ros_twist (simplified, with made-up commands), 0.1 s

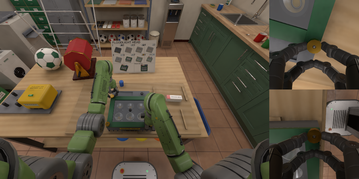R 355 -85 120, 0 0 -100, -100 0 0, 20, tips 17 -17 146, 18 19 146, -18 5 141, -18 -5 141. L 581 169 120, 0 0 -100, -26 97 0, 20, tips 20 18 146, 18 -18 146, -18 -5 141, -18 5 141. Base. Head 0 52. Camera 109 0 773, 62 0 -79, 0 -100 0

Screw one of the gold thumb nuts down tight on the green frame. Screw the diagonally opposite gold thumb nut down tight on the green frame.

right_twist: {linear: {x: 0.015, y: 0.000, z: 0.000}, angular: {x: 0.00, y: 0.02, z: -1.08}}
right_gripper: {position: 0.005}
right_thumb: {thumb_x: 0.000, thumb_y: 0.000, thumb_z: 0.000}
right_index: {index_x: 0.000, index_y: 0.000, index_z: 0.000}
right_middle: {middle_x: 0.000, middle_y: 0.000, middle_z: 0.000}
right_ring: {ring_x: 0.000, ring_y: 0.000, ring_z: 0.000}
left_twist: {linear: {x: 0.004, y: -0.018, z: 0.001}, angular: {x: 0.00, y: -0.01, z: -0.97}}
left_gripper: {position: 0.005}
left_thumb: {thumb_x: 0.000, thumb_y: 0.000, thumb_z: 0.000}
left_index: {index_x: 0.000, index_y: 0.000, index_z: 0.000}
left_middle: {middle_x: 0.000, middle_y: 0.000, middle_z: 0.000}
left_ring: {ring_x: 0.000, ring_y: 0.000, ring_z: 0.000}
cmd_vel: {linear: {x: 0.000, y: 0.000}, angular: {z: 0.00}}
head: {pan: 0.00, tilt: 0.00}
